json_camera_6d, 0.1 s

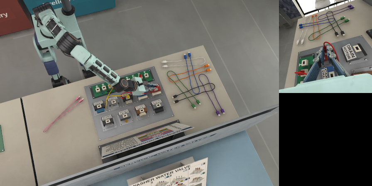R 90 -37 1595, 69 2 72, 32 89 -33, 11. Base. Camera 1550, 3 -37 -93
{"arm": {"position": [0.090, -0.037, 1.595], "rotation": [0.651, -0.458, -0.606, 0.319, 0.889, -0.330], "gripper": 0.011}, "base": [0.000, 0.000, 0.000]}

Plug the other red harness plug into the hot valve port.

{"arm": {"position": [0.088, -0.034, 1.600], "rotation": [0.665, -0.454, -0.593, 0.318, 0.890, -0.325], "gripper": 0.000}, "base": [0.000, 0.000, 0.000]}
